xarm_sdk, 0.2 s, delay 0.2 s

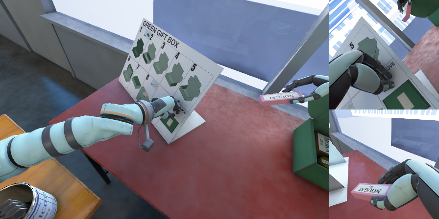R 370 -507 1006, 28 66 -70, 92 -40 -2, 26, tips 12 17 104, 18 56 105, 3 56 105. L 471 -192 908, 20 -54 -82, -29 76 -58, 4, tips 13 -31 105, 18 -47 106, 3 -48 105. Base. Head -20 35. Camera 200 -32 1267, 61 -28 -74, -33 -94 8
right.set_servo_cartesian([369.8, -506.9, 1006.0, -178.6, -45.8, 65.4])
right.set_gripper_position(275)
right.move_thumb(12.0, 17.3, 104.3)
right.move_index(17.5, 56.0, 105.4)
right.move_middle(3.0, 55.9, 105.4)
left.set_servo_cartesian([471.4, -191.9, 908.3, -144.8, -0.2, -159.2])
left.set_gripper_position(40)
left.move_thumb(12.7, -31.0, 104.5)
left.move_index(17.6, -47.1, 105.6)
left.move_middle(3.3, -47.6, 104.8)
base.move(0.0, 0.0, 0.0)
head.move(-19.9, 35.0)

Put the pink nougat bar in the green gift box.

right.set_servo_cartesian([369.9, -506.8, 1006.2, -178.6, -45.9, 65.4])
right.set_gripper_position(114)
right.move_thumb(13.1, 24.5, 103.2)
right.move_index(17.4, 51.9, 104.3)
right.move_middle(3.3, 53.6, 104.9)
left.set_servo_cartesian([477.7, -223.9, 908.0, -144.7, 0.1, -157.5])
left.set_gripper_position(46)
left.move_thumb(12.6, -30.7, 104.7)
left.move_index(17.6, -48.0, 105.7)
left.move_middle(3.3, -47.6, 104.5)
base.move(0.0, 0.3, 0.0)
